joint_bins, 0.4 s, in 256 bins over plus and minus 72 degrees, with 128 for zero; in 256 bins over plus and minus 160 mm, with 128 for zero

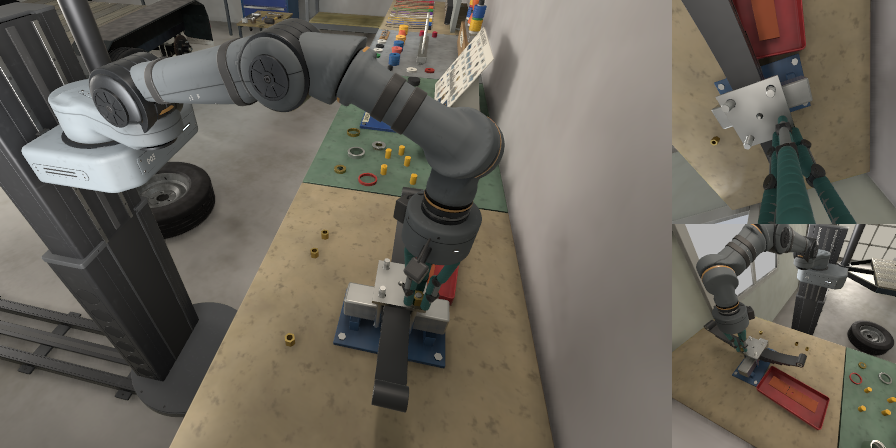R joints 20 -9 66 47 -23 80 -147, 702 -145 158, -1 0 -100, 91 41 -1, 18. Torso joints 888. Base. Camera 633 -539 669, -14 72 -68, 98 21 2

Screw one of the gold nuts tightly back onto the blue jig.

123 135 128 129 129 127 186 17 128 128 128 128
